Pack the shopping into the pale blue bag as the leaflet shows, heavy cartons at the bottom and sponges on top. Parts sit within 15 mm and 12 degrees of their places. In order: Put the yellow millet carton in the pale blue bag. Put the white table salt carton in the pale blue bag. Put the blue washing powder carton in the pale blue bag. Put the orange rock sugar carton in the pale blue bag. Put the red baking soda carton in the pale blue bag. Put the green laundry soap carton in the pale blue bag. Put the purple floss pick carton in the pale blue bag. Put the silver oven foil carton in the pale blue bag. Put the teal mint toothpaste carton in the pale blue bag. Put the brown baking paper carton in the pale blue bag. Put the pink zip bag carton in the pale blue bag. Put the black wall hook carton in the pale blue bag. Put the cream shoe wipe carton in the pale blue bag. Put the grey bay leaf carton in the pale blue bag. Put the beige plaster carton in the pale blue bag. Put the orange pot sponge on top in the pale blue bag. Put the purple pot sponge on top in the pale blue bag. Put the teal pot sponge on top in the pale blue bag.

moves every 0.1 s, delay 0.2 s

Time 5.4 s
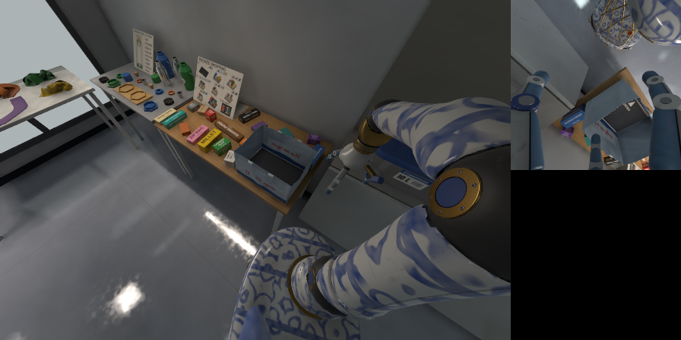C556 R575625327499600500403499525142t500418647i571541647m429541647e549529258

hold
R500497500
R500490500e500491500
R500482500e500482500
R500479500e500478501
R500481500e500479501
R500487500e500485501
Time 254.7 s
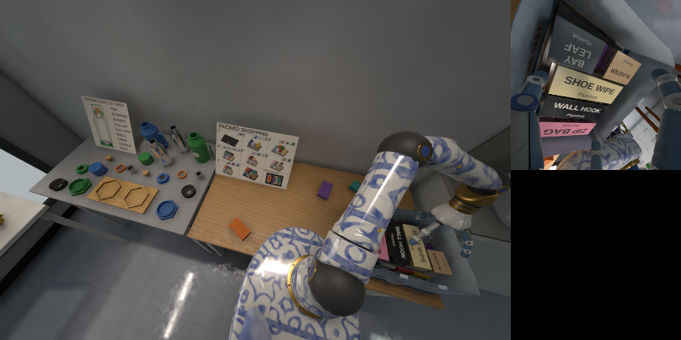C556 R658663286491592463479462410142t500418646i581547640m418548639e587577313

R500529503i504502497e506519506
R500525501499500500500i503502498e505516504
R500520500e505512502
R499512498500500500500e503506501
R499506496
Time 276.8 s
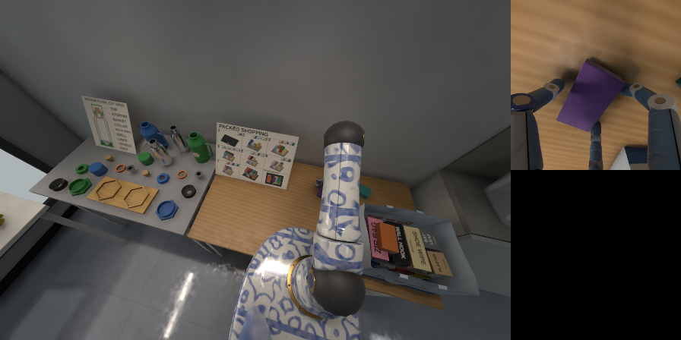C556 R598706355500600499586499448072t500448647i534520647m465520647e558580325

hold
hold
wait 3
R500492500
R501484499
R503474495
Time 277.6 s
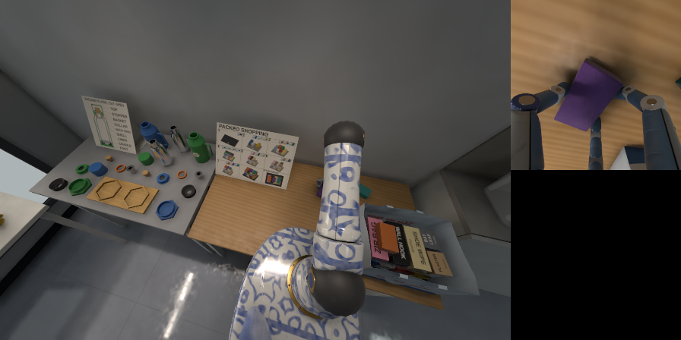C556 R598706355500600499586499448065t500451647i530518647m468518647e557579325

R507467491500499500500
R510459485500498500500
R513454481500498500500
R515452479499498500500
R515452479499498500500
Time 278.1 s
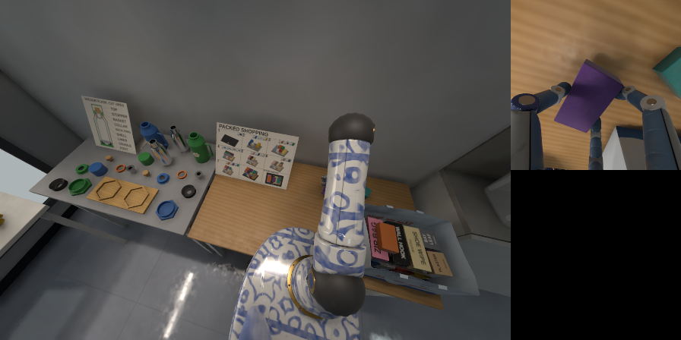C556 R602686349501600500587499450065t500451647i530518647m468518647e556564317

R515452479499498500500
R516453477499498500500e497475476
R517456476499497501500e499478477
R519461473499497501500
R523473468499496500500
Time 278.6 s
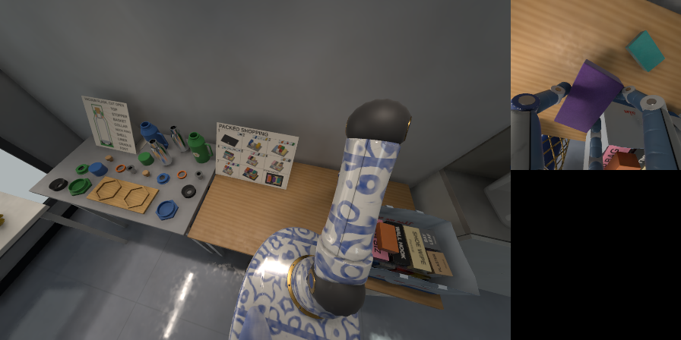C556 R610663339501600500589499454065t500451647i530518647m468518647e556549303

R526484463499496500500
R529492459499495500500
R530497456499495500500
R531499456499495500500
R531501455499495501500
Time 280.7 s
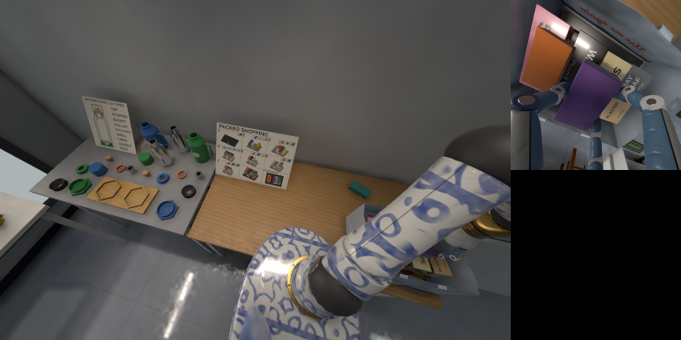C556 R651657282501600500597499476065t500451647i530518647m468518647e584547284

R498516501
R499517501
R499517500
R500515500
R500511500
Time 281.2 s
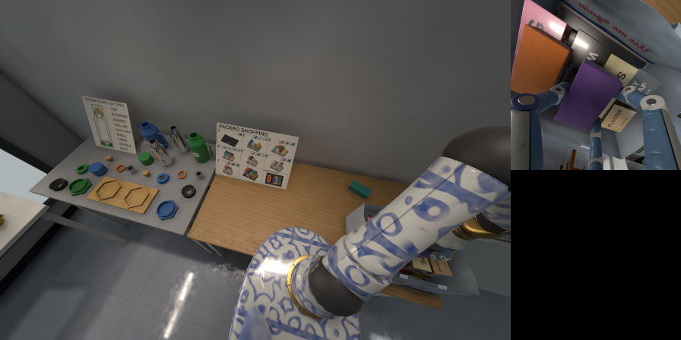C556 R650666282502600499597498476065t500451647i530518647m468518647e587549286

R500507500
R500504500
R500501500
hold
hold
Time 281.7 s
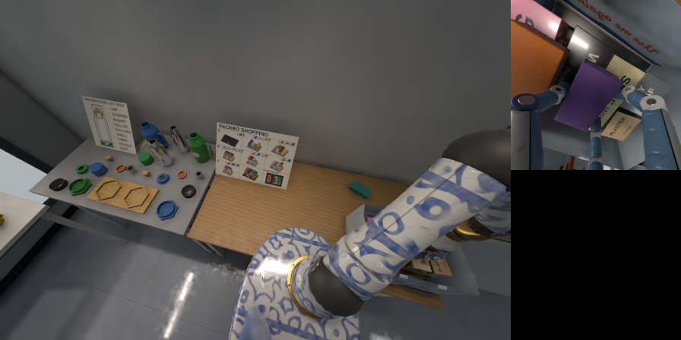C556 R650669282502600500597498476064t500451647i530518647m469518647e589551286

Rt500495500i513507500m488507500
hold
Ri512507500
hold
hold
hold
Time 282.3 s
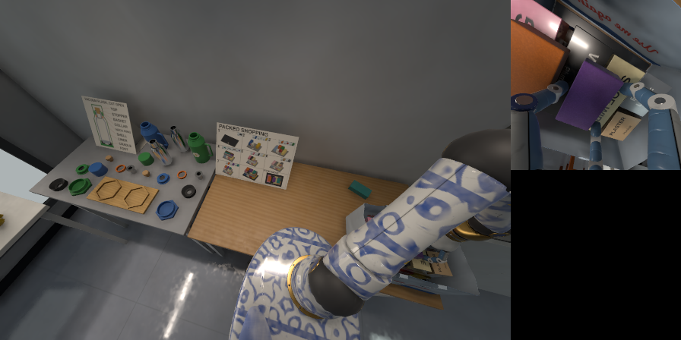C556 R650669282502600500597498476086t500446647i543525647m457525647e589551286

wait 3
R500493500
R500485501
R500479504500498500500
R500478510500496500500
R499481524500491500500
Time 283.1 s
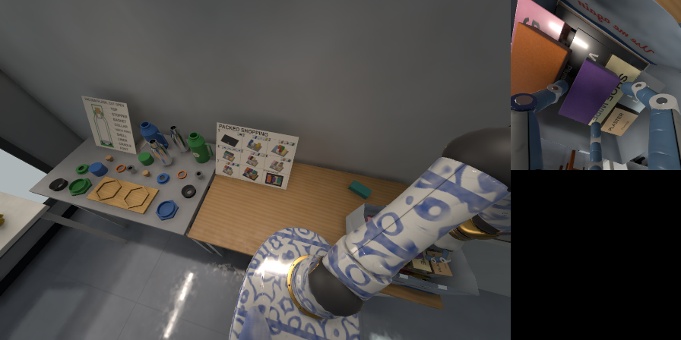C556 R650663283502600500597498477087t500446647i543525647m457525647e586548285

R499486537500486500500e489500511
R499491545499483500500
R499495548499483501500
R499497548500482501500
R500500548500481500500
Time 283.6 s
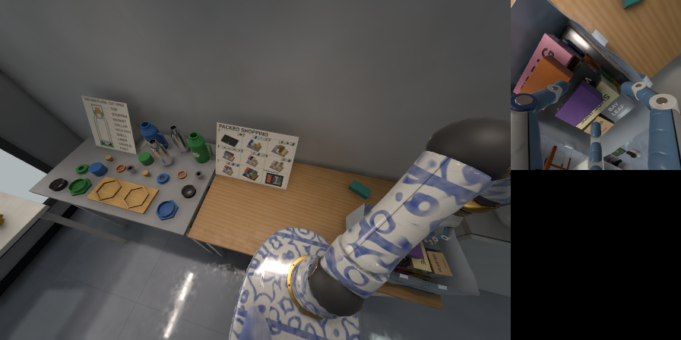C556 R649656305502600499600498505087t500446647i543525647m457525647e581549291

R500502548500482500500
R499506548500482501500
R499516546501483501500
R499525543501484500500
R500532540501485500500
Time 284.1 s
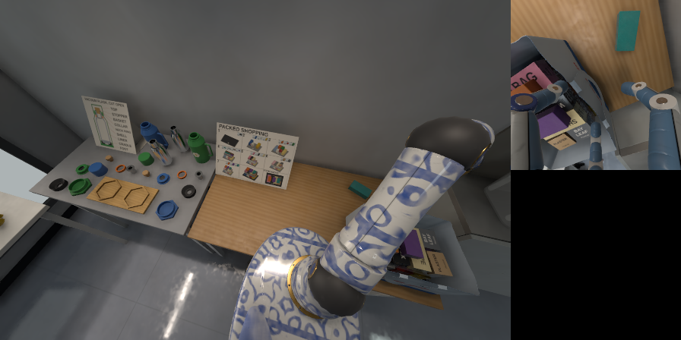C556 R648659328501600499594499535087t500446647i543525647m457525647e583557300

R500536538501485500500
R500539536501486500500
R500539536501486500500
R500538536501486500500
R500536534501487500500
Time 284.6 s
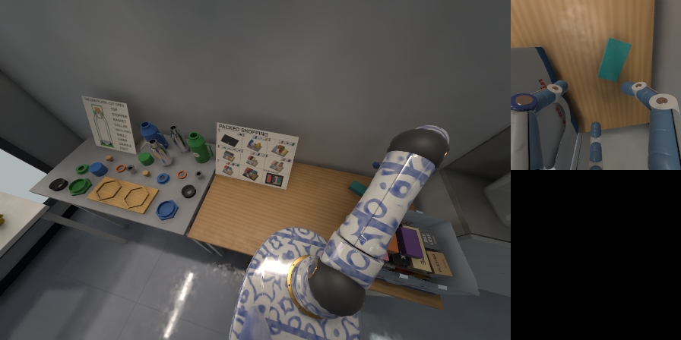C556 R648680350500600499579500561087t500446647i543525647m457525647e589574310

R500529527501490499500
R499521519501493499500
R500513512501495500500
R500507507501497500500
R500504504
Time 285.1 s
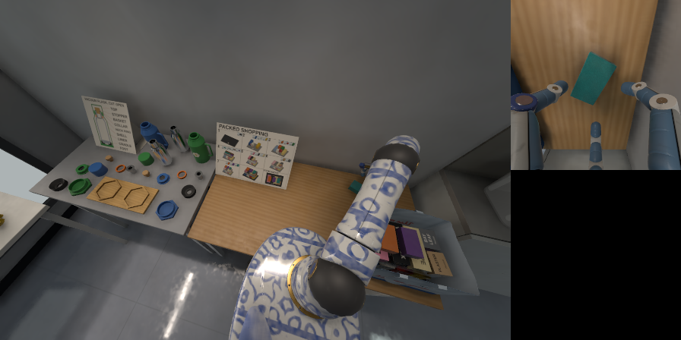C556 R647692362500600500569500572087t500446647i543525647m457525647e592591315

R500503502
R500501501500499500500
hold
hold
R498503499501500499500
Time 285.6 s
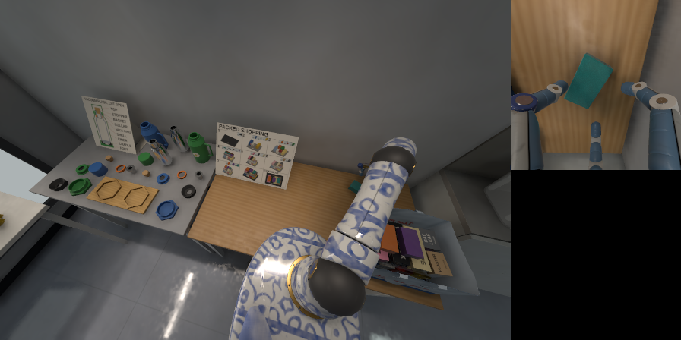C556 R647693362500600500568500573087t500446647i543525647m457525647e593592316

R497506498501499499500
R497511498
R498516498500499500500
R499522499
R499525500
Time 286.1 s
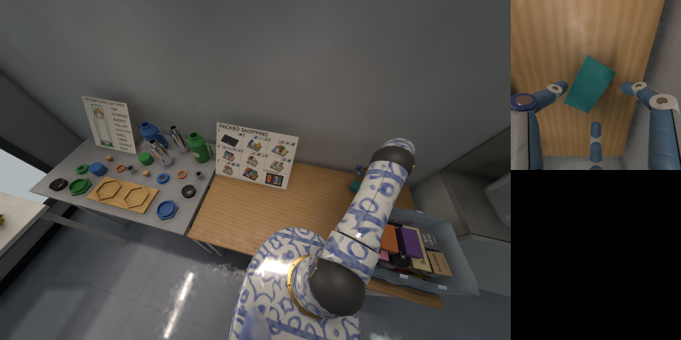C556 R646698362501600501567499574087t500446647i543525647m457525647e592593316

R499520499
R499510498
hold
hold
hold
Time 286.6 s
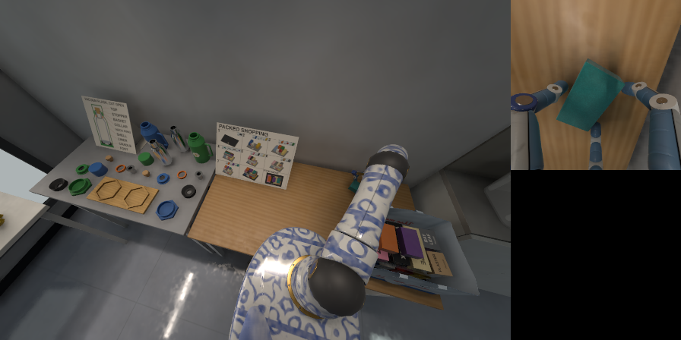C556 R646706361501600501567499574087t500446647i543525647m457525647e593598317

Rt500507500i489493500m512493500
R500500500
hold
hold
hold
hold
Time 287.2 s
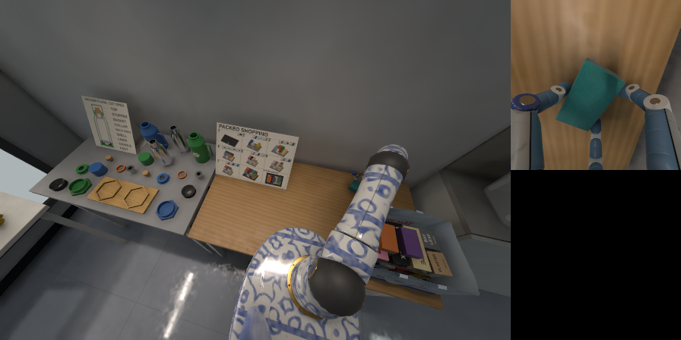C556 R646706361501600501567499574067t500452647i533519647m467519647e593598317

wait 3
R500493500
R500484499
R501475494500502500500
R502469488500504500500
R505461481500507501500e494467492
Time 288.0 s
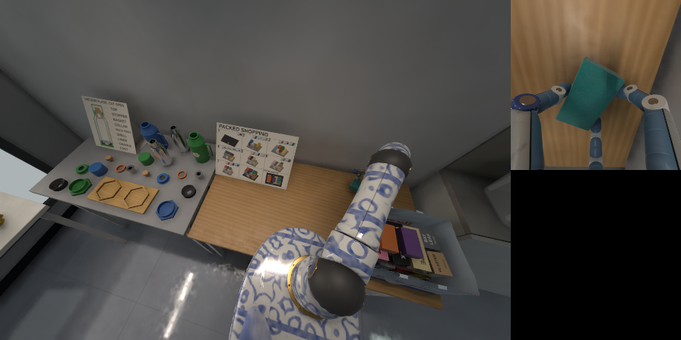C556 R646700360501600501568498573066t500452647i533519647m468519647e593593316

R506457476500509501500
R507455474500510500500
R507454473499510500500
R507454472499510501500
R507455472499510501500
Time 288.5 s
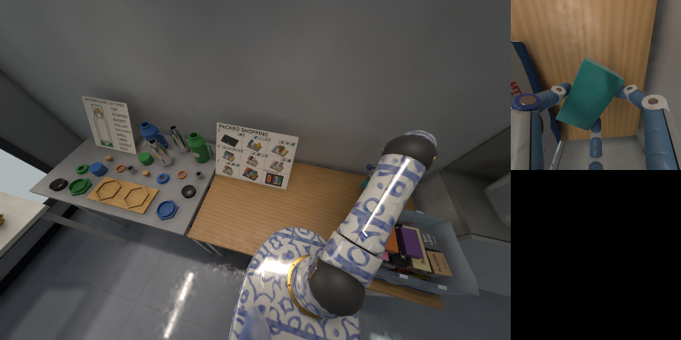C556 R649678348502600502578498562066t500452647i533519647m468519647e589574309

R509455470499511500500
R509458469499512500500
R510468465499513501500
R511478460499515501500
R512488455499517501500
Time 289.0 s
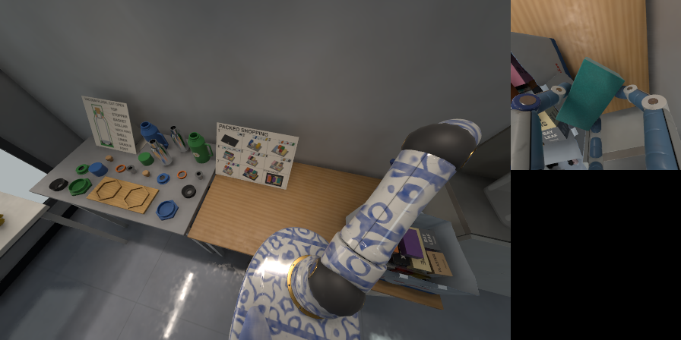C556 R654656332501600501590498545066t500452647i533519647m468519647e586559299

R513495452499518500500
R514499450499518500500
R514500450499518500500
R513501450499519500500
R513502449499519500500
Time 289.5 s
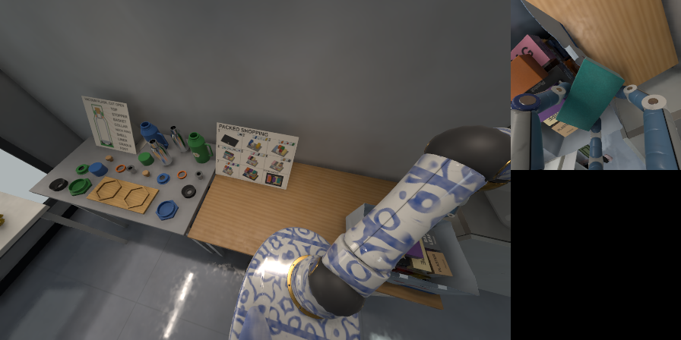C556 R661653307501600500599499513066t500452647i533519647m468519647e589554291

R513505451500518500500
R512507453500517500500
R509507463499513500500e511506494
R506505474499509500500e508505497
R504504484500506500500e505503498
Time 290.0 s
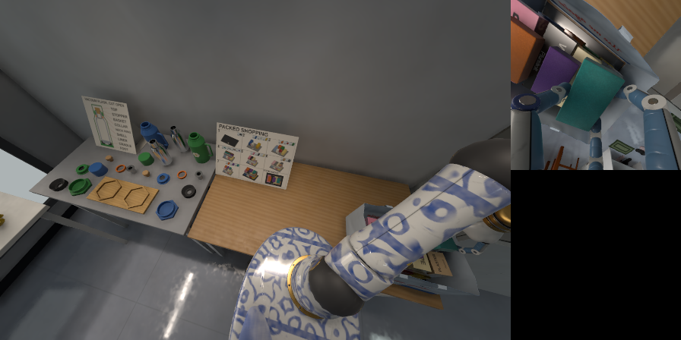C556 R668655282501600500598499482066t500452647i533519647m468519647e595555285

R503502490500504499500
R502501494
R500500497500501500500
hold
R500500500
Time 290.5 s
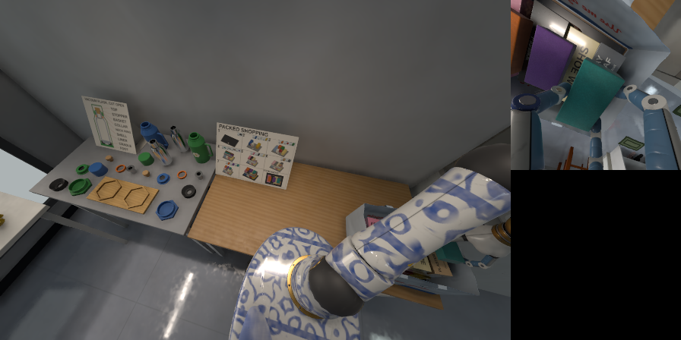C556 R669657276501600500597499475066t500452647i533519647m468519647e597556284

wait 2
R499506500501501500500
R498513500502502499500
R498517500
R499517500
R500517500
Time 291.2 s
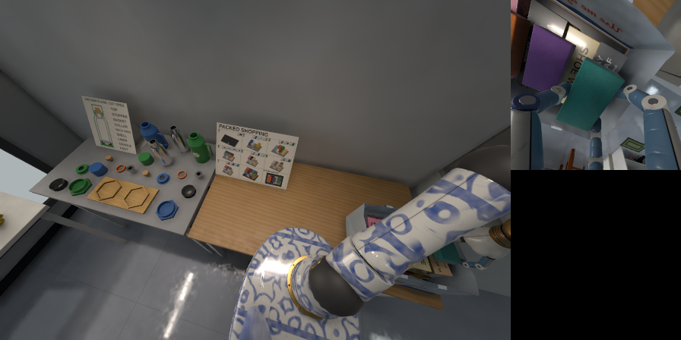C556 R669661276501600501596499473066t500452647i533519647m468519647e598557284

R500515500
R500511500
R500507500
R500504500
hold
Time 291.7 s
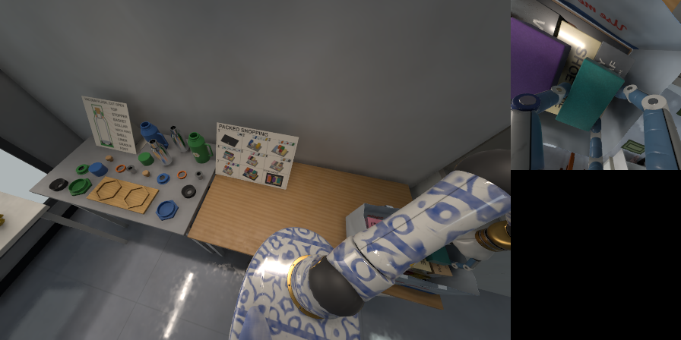C556 R669669276502600501596499473066t500452647i533519647m468519647e601560284

hold
hold
Rt500496500i513507500m485508500
hold
Rm486508500
Ri505503499m492504499
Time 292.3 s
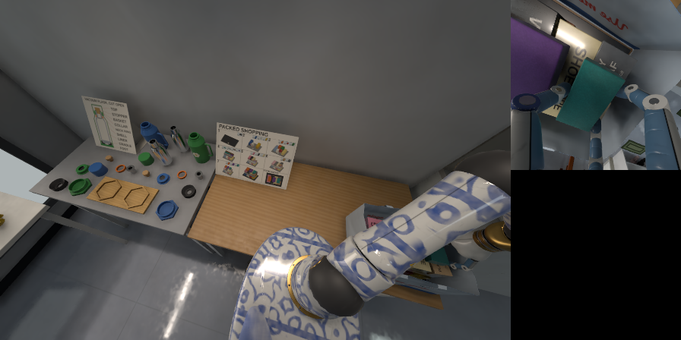C556 R669669276502600501596499473084t500449647i542524647m457525647e601560284

hold
hold
hold
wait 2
R500493500
R499487500
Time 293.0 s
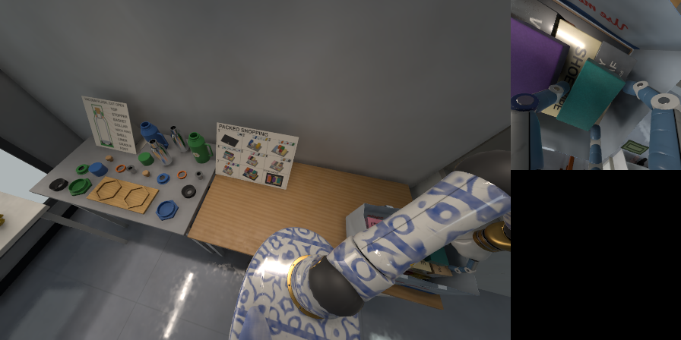C556 R669669276502600501596499473091t500448647i545526647m451528647e601560284

R497480499
R493475498
R482472496
R470473494
R463473492499500501500
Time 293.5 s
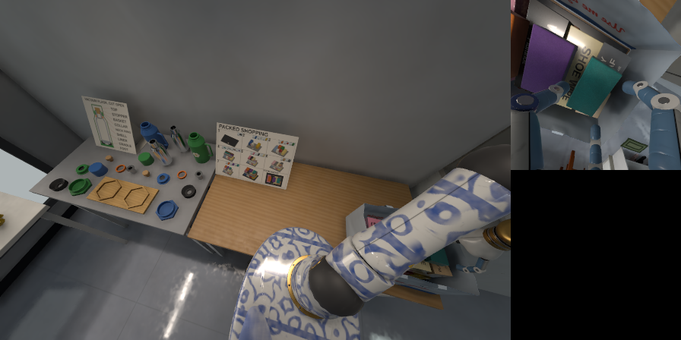C556 R665658275502600501596498473091t500448647i545526647m451528647e594553282

R460474491
R460475491
R460476491499501502500
R463478492
R468481493
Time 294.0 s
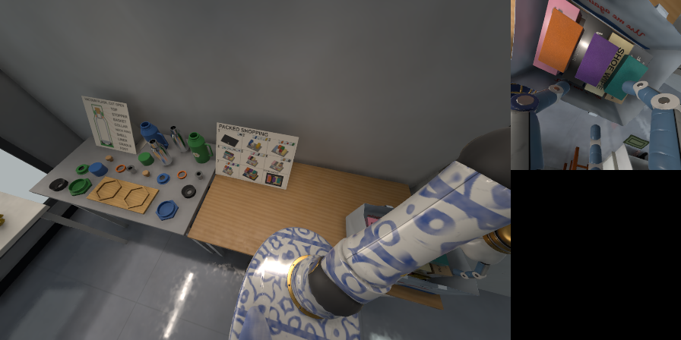C556 R645644271502600501596498473091t500448647i545526647m451528647e575538274

R477486494
R486491497
R493496499
hold
hold
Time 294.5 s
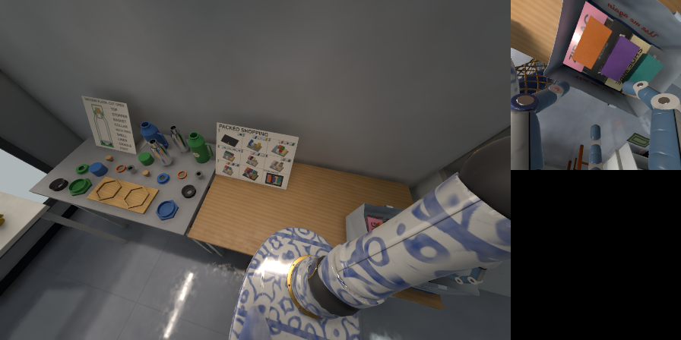C556 R634638268501600500596499472091t500448647i545526647m451528647e564532265

hold
hold
hold
hold
hold
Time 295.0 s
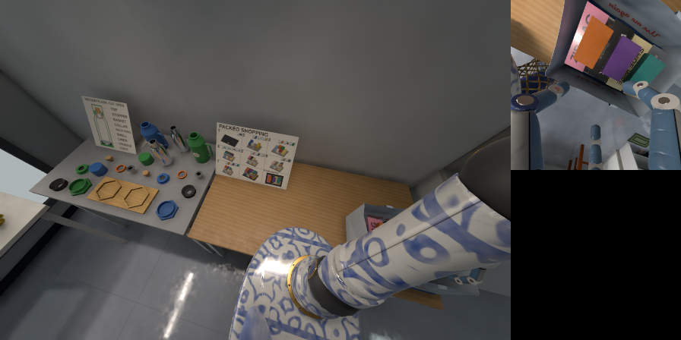C556 R634638268500600500596500472091t500448647i545526647m451528647e564532265

hold
hold
hold
hold
hold
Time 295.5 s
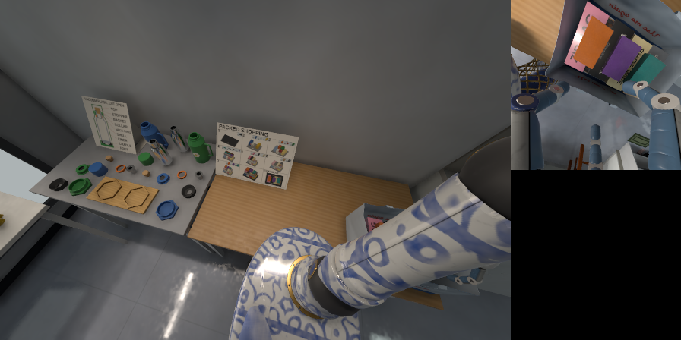C556 R634638268500600500596500472091t500448647i545526647m451528647e564532265

done
